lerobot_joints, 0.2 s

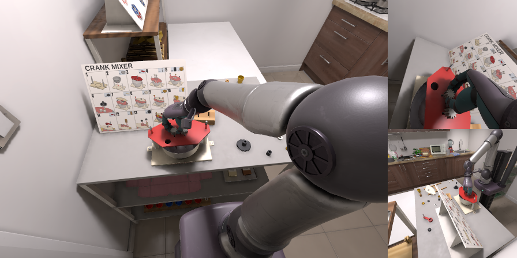R joints -6 3 4 119 49 42 -83, 417 174 131, 0 6 -100, 50 86 5, 16, tips 15 31 124, 23 63 125, 7 61 125, -10 43 56, -22 42 51. Torso joints 614. Base. Camera 16 146 634, 62 -7 -78, -11 -99 0
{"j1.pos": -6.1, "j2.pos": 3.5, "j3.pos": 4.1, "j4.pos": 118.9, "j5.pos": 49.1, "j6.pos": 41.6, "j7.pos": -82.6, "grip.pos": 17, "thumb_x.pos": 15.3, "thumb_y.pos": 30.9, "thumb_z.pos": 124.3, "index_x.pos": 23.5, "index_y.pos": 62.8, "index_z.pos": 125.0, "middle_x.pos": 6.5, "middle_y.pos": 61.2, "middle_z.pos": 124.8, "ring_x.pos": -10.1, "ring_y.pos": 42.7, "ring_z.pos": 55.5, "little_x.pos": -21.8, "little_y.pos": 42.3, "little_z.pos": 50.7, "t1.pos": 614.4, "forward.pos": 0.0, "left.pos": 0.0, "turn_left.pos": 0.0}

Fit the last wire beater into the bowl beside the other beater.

{"j1.pos": -6.0, "j2.pos": 3.6, "j3.pos": 4.1, "j4.pos": 119.0, "j5.pos": 49.4, "j6.pos": 41.3, "j7.pos": -83.0, "grip.pos": 23, "thumb_x.pos": 15.4, "thumb_y.pos": 27.3, "thumb_z.pos": 124.3, "index_x.pos": 23.5, "index_y.pos": 67.4, "index_z.pos": 125.0, "middle_x.pos": 6.5, "middle_y.pos": 66.2, "middle_z.pos": 124.8, "ring_x.pos": -10.2, "ring_y.pos": 42.8, "ring_z.pos": 55.4, "little_x.pos": -21.1, "little_y.pos": 41.5, "little_z.pos": 51.4, "t1.pos": 614.4, "forward.pos": 0.1, "left.pos": 0.0, "turn_left.pos": 0.0}
